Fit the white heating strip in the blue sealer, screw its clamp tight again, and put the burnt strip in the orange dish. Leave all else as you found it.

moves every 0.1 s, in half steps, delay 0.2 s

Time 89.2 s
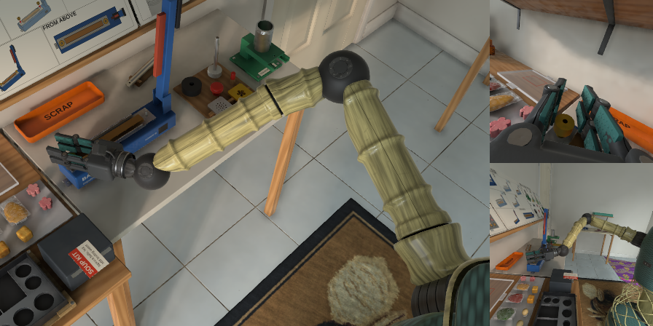C553 R418764449404509528528500596029e575706466

R459502490
R427502509
R446502522
R490502523e502496500
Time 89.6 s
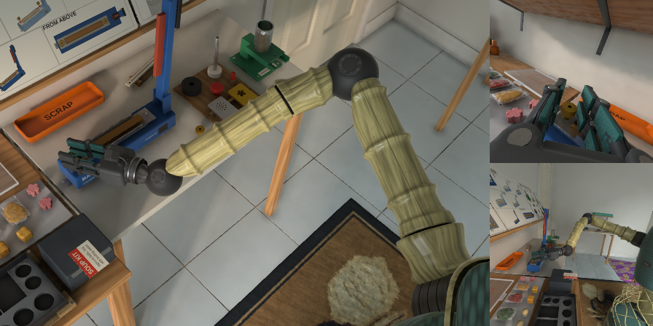C553 R422763447405509529529500596029e577705467

R543500508
R573500487
R556502478
R512502477
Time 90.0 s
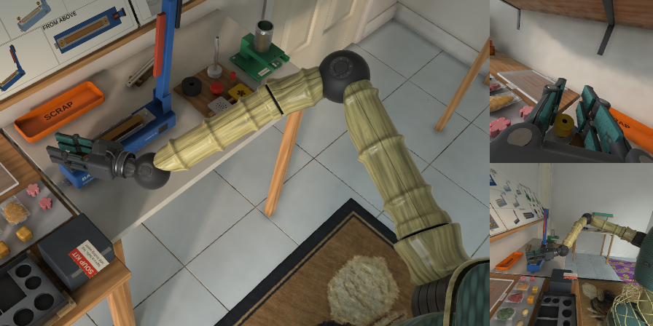C553 R420763448404509528528500596029e578705468

R457504492
R427502511
R446502520
R490502523
